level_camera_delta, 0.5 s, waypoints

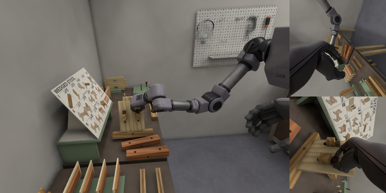R -68 442 807, -6 82 57, -99 -13 9, 5, tips 14 32 124, 22 60 125, 5 45 63, -12 43 56, -28 40 51. L 286 267 307, -71 71 -3, 0 -3 -100, 50, tips 15 -14 124, 23 -79 125, 5 -79 125, -14 -79 121, -35 -80 109. Base. Camera 1416, -2 40 91, 100 5 0

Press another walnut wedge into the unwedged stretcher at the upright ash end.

R500503499500500499495t507522492i498479491r500500500l500500500 L500500500500500500499t500500500i500500500m500501500r500500500l500500500 B500500500
